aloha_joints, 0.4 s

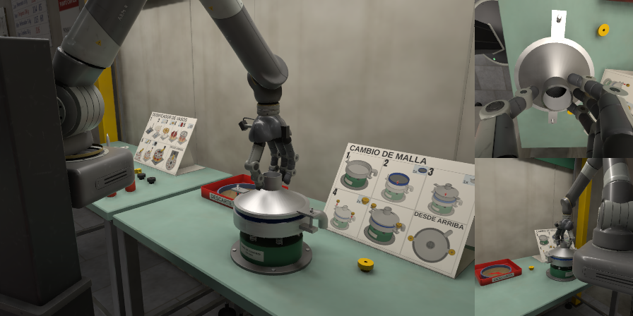R joints 77 28 36 117 -36 46 -15, 393 -347 231, 3 -2 -100, 92 -40 4, 66, tips 0 -41 176, 30 34 177, 0 48 179, -30 36 177. Torso joints 865. Base. Camera -536 -652 542, 89 38 -25, 39 -92 -2
[1.340, 0.495, 0.620, 2.044, -0.637, 0.803, -0.254, 0.43, 0.000, -0.041, 0.176, 0.030, 0.034, 0.177, 0.000, 0.048, 0.179, -0.030, 0.036, 0.177, 0.865, 0.000, 0.000, 0.000]

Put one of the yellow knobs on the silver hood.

[1.347, 0.483, 0.628, 2.043, -0.629, 0.817, -0.268, 0.46, 0.000, -0.047, 0.175, 0.030, 0.045, 0.177, 0.000, 0.047, 0.178, -0.030, 0.045, 0.178, 0.866, 0.000, 0.000, 0.000]
